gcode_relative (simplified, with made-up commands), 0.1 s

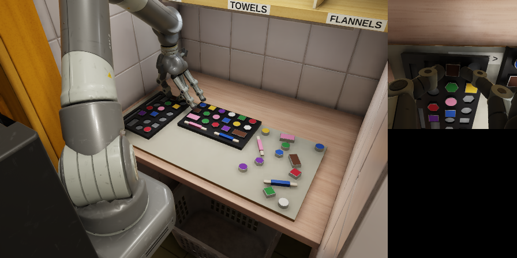R 603 257 48, 0 0 -100, -3 -100 0, 25, tips 0 -25 176, 30 115 165, 0 23 178, -30 115 165. Camera -145 -361 647, 64 45 -63, 55 -83 -4

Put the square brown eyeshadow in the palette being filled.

G91 G1 X-0.4 Y-1.1 Z4.9 A0.0 B0.0 C0.0 S31.1
M100 (thumb) 0.0 -1.4 0.0
M100 (index) 0.0 1.4 -1.6
M100 (middle) 0.0 2.5 -0.1
M100 (ring) 0.0 1.5 -1.6
